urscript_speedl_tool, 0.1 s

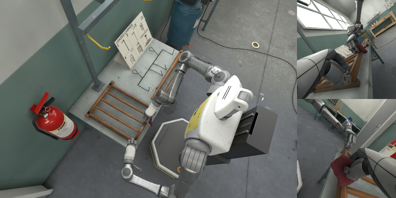R 118 1301 389, -13 98 -16, -63 -20 -75, 0, tips 21 63 125, 26 75 136, 6 69 135, -11 65 131. L 9 1308 200, 5 82 58, -7 58 -81, 12, tips 16 -37 133, 25 -65 135, 6 -67 135, -11 -60 131. Base. Camera 1373, 8 92 39, 100 -9 0

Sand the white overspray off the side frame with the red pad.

speedl(in_tool([-0.026, -0.158, -0.087, -0.08, -0.02, 0.02]), a=5) # right
rq_move(254) # right
set_thumb([0.000, 0.000, 0.000]) # right
set_index([0.000, 0.000, 0.000]) # right
set_middle([0.000, 0.000, 0.000]) # right
set_ring([0.000, 0.000, 0.000]) # right
speedl(in_tool([0.001, -0.003, 0.001, 0.00, 0.00, 0.00]), a=5) # left
rq_move(255) # left
set_thumb([0.000, 0.000, 0.000]) # left
set_index([0.000, 0.000, 0.000]) # left
set_middle([0.000, 0.000, 0.000]) # left
set_ring([0.000, 0.000, 0.000]) # left
set_base([0.000, 0.000, 0.00])
